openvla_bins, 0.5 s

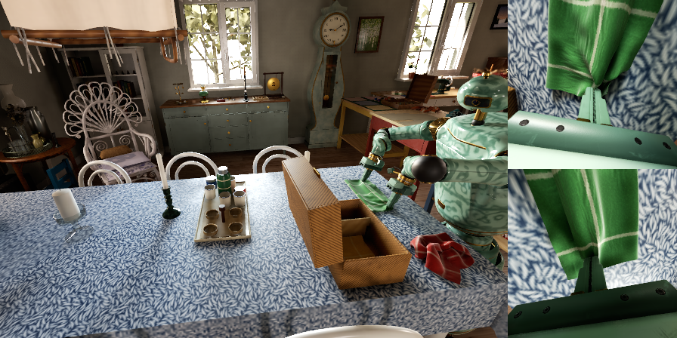R 614 56 1336, -27 88 40, -96 -20 -21, 2. L 637 164 1115, -27 87 41, 96 21 21, 2. Base. Camera 683, -3 -90 -44

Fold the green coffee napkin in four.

127 127 128 132 151 80 6 127 126 128 133 152 80 0 128 128 128
